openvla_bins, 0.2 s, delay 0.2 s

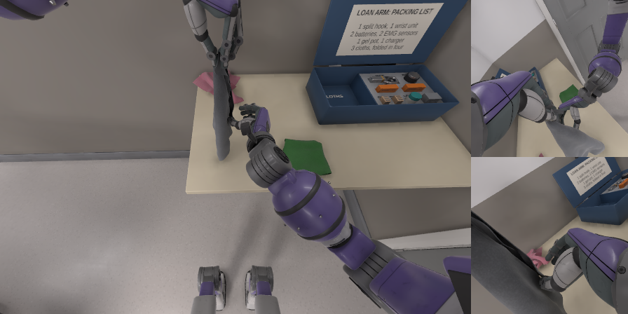R 6 -123 515, -65 -33 68, 69 -62 36, 34, tips 15 22 124, 21 71 125, 4 71 125, -13 72 121. L -26 -178 325, 9 50 86, -100 5 8, 0, tips 14 -38 126, 20 -52 126, 4 -52 126, -12 -46 120. Base. Head 0 60. Camera 1290, 0 -50 -87

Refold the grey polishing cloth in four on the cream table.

127 127 128 128 128 128 91 128 128 128 128 128 128 128 128 128 128 128 128 128 128 128 128 128 128 0 128 128 128 128 128 128 128 128 128 128 128 128 128 128 128 128 128
